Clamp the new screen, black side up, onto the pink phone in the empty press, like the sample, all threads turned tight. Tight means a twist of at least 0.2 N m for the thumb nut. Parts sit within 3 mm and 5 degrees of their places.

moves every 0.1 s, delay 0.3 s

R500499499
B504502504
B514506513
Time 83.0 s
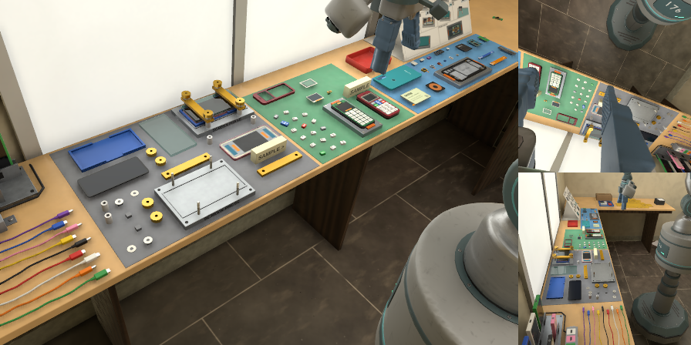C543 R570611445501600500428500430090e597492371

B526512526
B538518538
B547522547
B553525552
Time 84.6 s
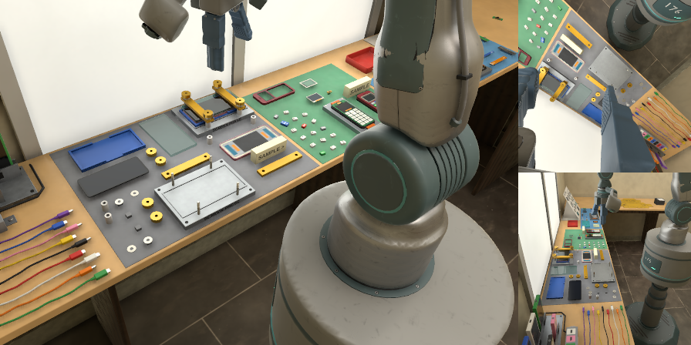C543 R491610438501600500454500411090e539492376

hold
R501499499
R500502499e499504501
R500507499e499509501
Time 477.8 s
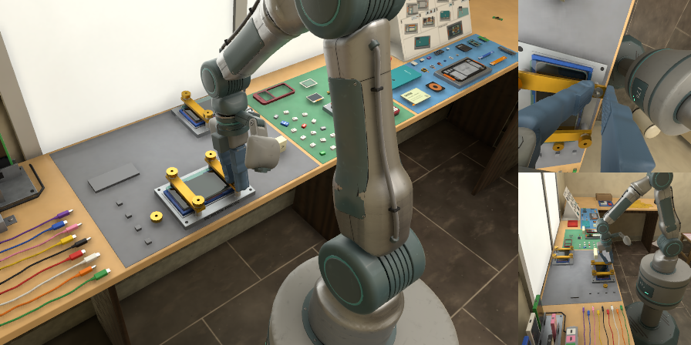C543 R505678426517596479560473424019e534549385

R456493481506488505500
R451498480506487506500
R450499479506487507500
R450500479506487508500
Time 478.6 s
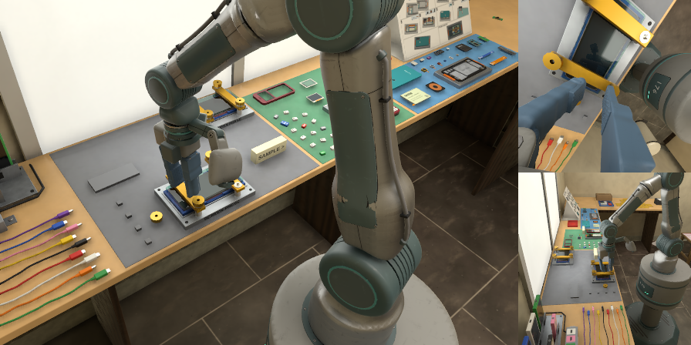C543 R477672413508600495580491441032e531546373

R494521498500498502500
R499512499
hold
hold
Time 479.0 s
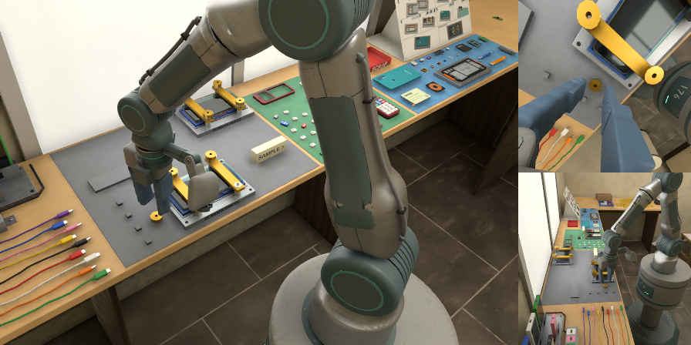C543 R464680408502600501587499451032e523549373

hold
hold
hold
hold
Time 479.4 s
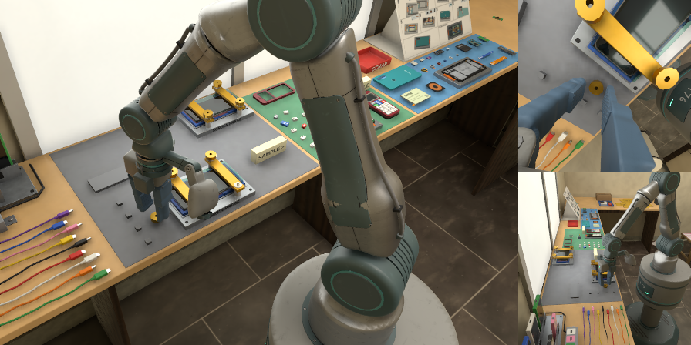C543 R463683407501600500587499451032e521550374

hold
R500501500
R500504501
R500506501
R501507500
R501507499
R501506499
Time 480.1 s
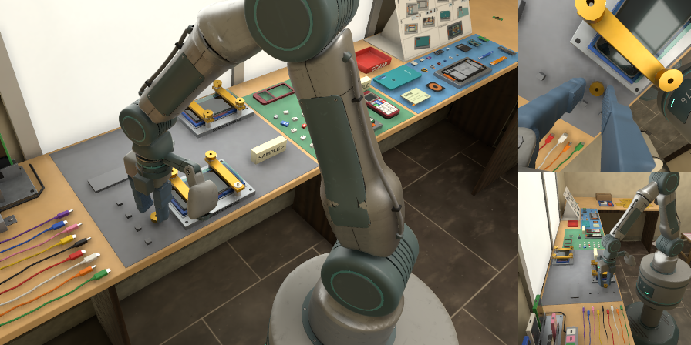C543 R463684408501600500587499451032e520550375

R500504500
R500503500
hold
R501500499
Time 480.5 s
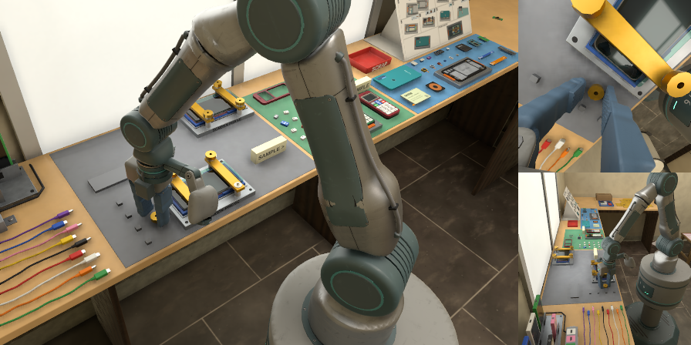C543 R463688408501600500587499451032e518552376

hold
R500499500
R499499501501500500484
R500499500
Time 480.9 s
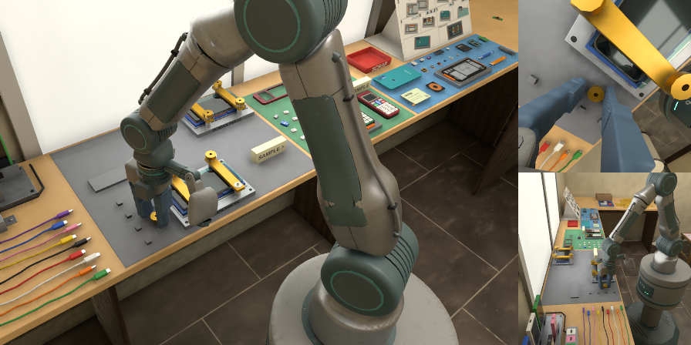C543 R463689408501600500587499451032e517552377

hold
hold
hold
hold
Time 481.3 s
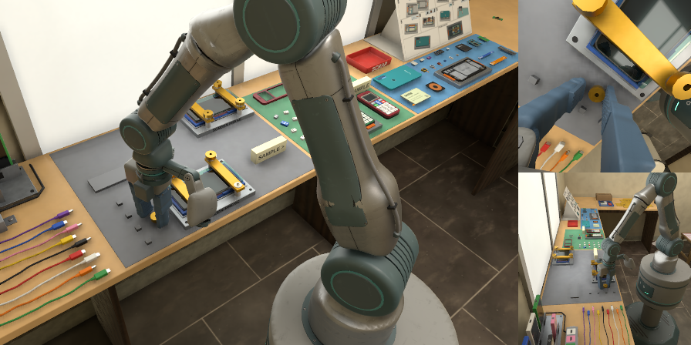C543 R463689408501600501587500451027e517552377

hold
R501499500500500500490
hold
hold
hold
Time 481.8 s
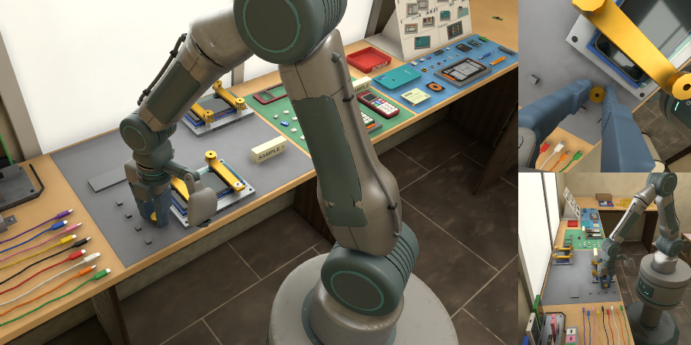C543 R463689408501600501587500451023e517552377

R500489499
R501478500
R508467502500496500500
R517463506500492500500
R531469512500486500500
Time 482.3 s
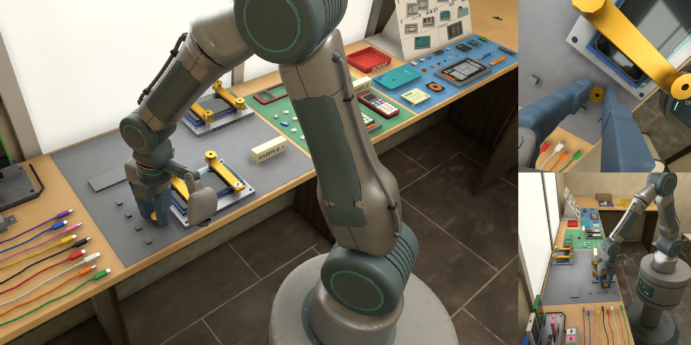C543 R463689408501600500587499451023e518552376

R543480518500480500500
R548490521500478500500
R549496521500477499500
R549500521501477499500
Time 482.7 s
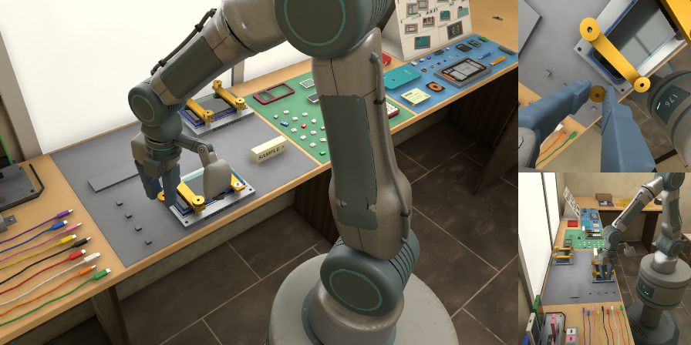C543 R468675410500600501591500459023e530546372

R548501520501477499500
R544503518501480499500
R537506515501483499500
R524507510501489499500
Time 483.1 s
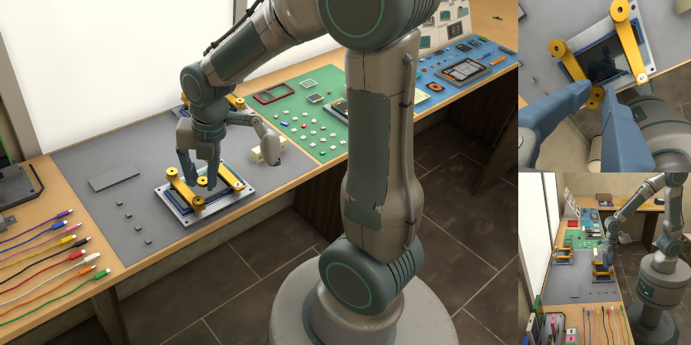C543 R487671420499600499600501492023e541544370

R513505505501494499500
R505502501
hold
R500499499
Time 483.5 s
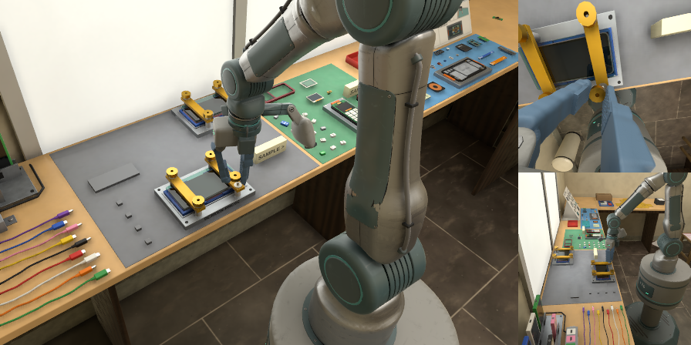C543 R504673428499600499598501520023e545543372

hold
hold
hold
hold
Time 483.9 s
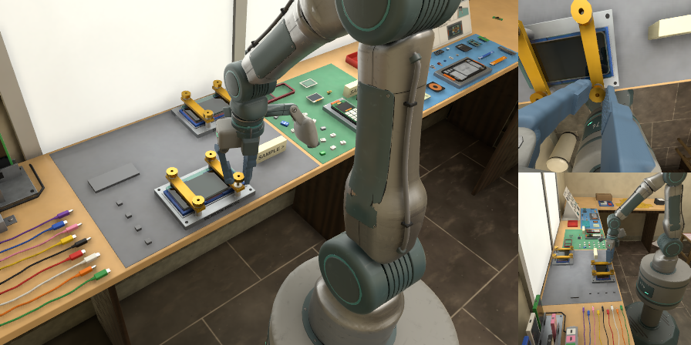C543 R506675429500600500597500523023e545543372

R500500499
hold
R500501499
R500501499
R500502499
R500503498
R500503499
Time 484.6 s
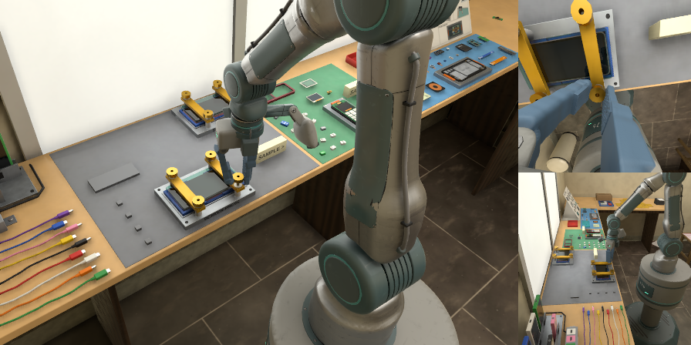C543 R506675429500600500597500523023e544544373

R500502499
R500501499500500500500
hold
hold
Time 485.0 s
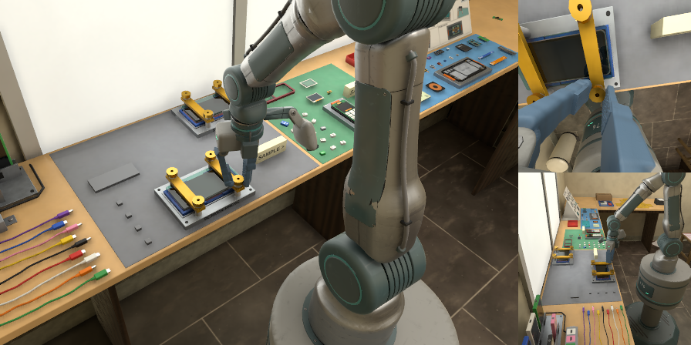C543 R506677429500600500597500523023e543544374

R500500498500517500500
R500500496500535500500
R499500495500548500500
R498500494500556500500
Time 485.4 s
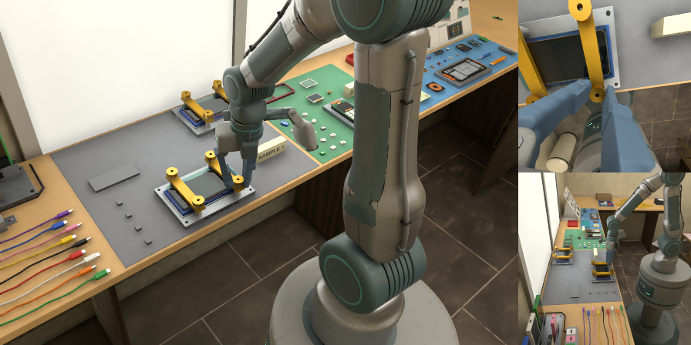C543 R506677429500600500597500523023e543544374

R497500494500559500500
R496500495500559501500
R495500496500559501500
R494500497500559500500
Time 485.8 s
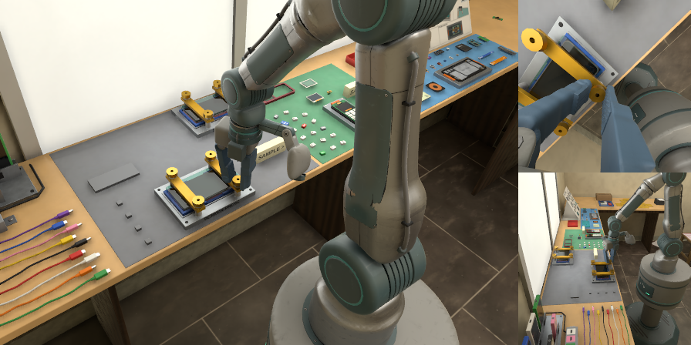C543 R506677427501600500585499448023e543544373

R494500498500559501500
R494500500501559501500
R494500501501559501500
R494500502501559501500
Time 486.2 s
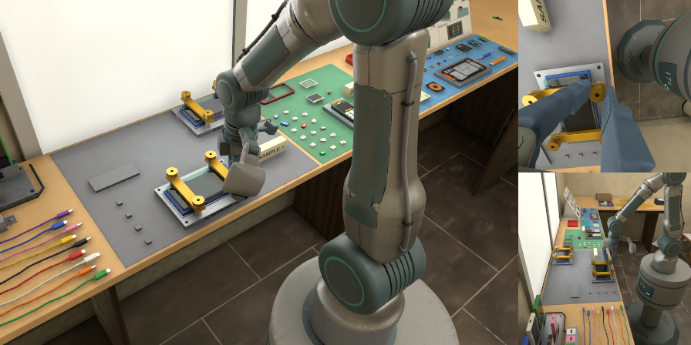C543 R504677425502600500525500403023e543544373

R495500503501559500500
R496500504501560500500
R497500505501560500500
R498500505501559500500
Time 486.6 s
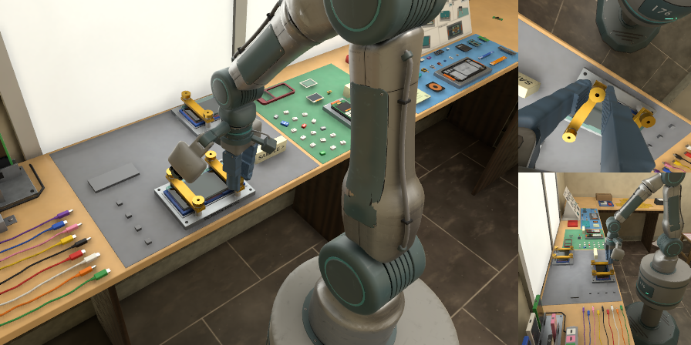C543 R501677426501600499432500426023e541544374

R500500505501559500500
R501500505501559500500
R502500505501559499500
R503500504501560499500
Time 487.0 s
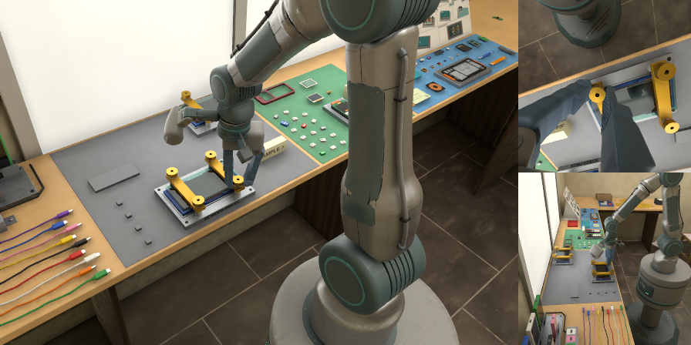C543 R500677428501600499400501506023e540545375

R504500503501560499500
R505500502500559499500
R505500501500559499500
R505500499500558499500
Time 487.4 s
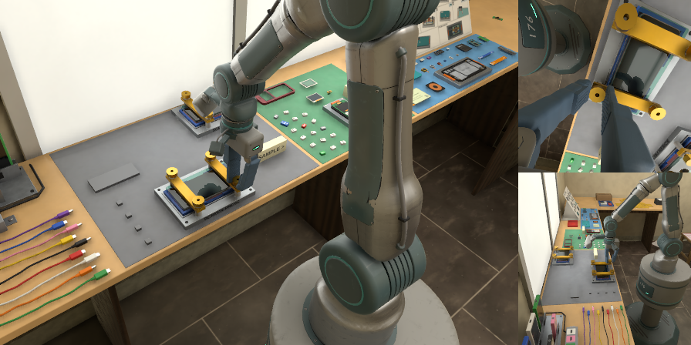C543 R501677430500600499442501581023e541545376

R505500498500552500500
R504500498500543500510
R502500499500526499509
hold
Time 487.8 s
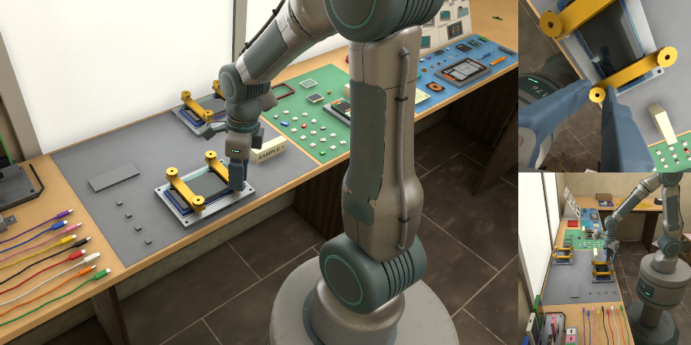C543 R504677431500600500524500597023e542545376

hold
R501499498500497500500
R500499500503483499500
R498499502506466498500
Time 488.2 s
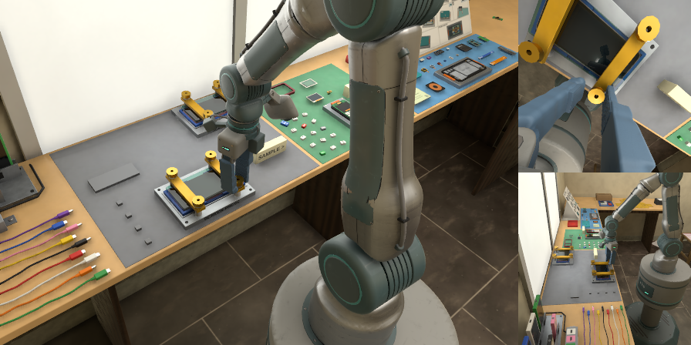C543 R504677431500600500553500585032e542545376

R495498502505452498500
R493498501502445500500
R493499499500442500500
R494499497500441500500
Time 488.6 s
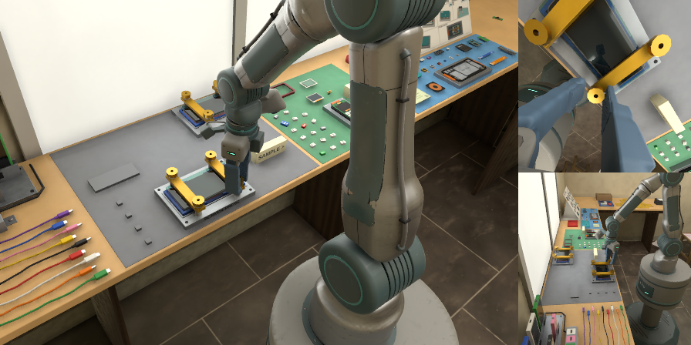C543 R504677432501600505520495598032e542544375

R494498495500441501500
R495498494500441501500
R496499493500441501500
R498499492500442500500
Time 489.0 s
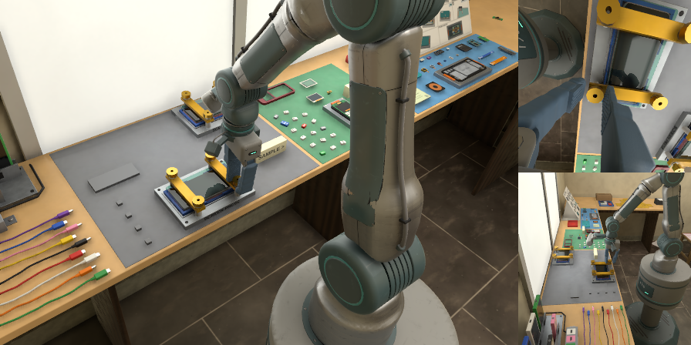C543 R501677431498600505447495584032e542544375

R500499492500442500500
R501499492499441500500
R502499492499441500500
R504499492499441500500
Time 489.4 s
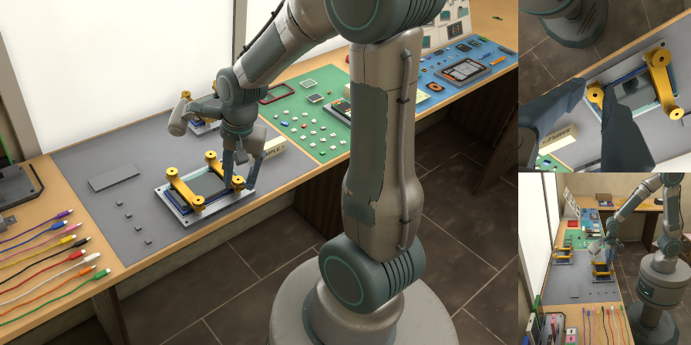C543 R499677428495600500400495502032e542544374

R506499493500441500500
R507499495500441500500
R507499497499441500500
R508499498499442500500
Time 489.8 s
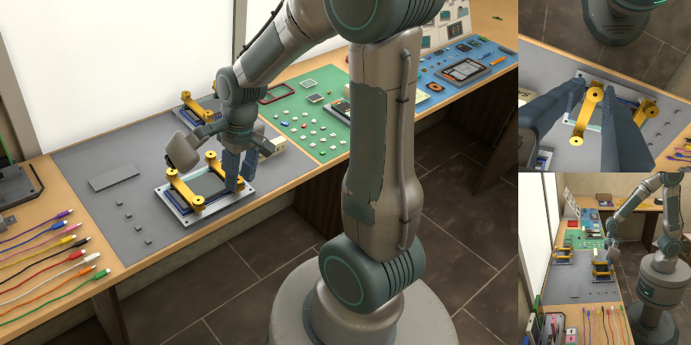C543 R500677425497600495436495423032e542544375

R508499500500442500500
R508499501500441500500
R507499503500441500500
R506499504500441499500
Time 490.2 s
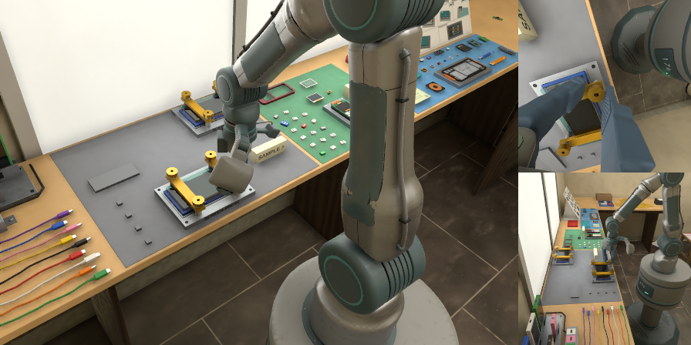C543 R503677425501600494508494401032e542544375

R505499505501442499500
R503499506501443500500
R501499505500449500500
R499499504500458500483
